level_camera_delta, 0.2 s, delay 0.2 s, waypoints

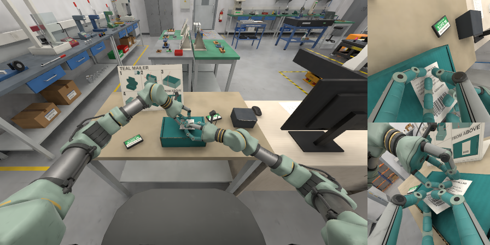R 22 457 420, -83 24 51, 42 87 27, 14, tips 0 -14 147, 13 7 146, -16 5 147. L 15 477 500, 59 79 14, 77 -61 17, 13, tips 0 15 147, 12 -7 146, -12 -8 146. Base. Head 0 45. Camera 580, 0 71 71, 100 0 0

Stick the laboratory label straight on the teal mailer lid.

R501501501500500500499t500500500i500500500m504502499 L500508499499498501516t500500501i506490503m491492505 B500500500 E503499
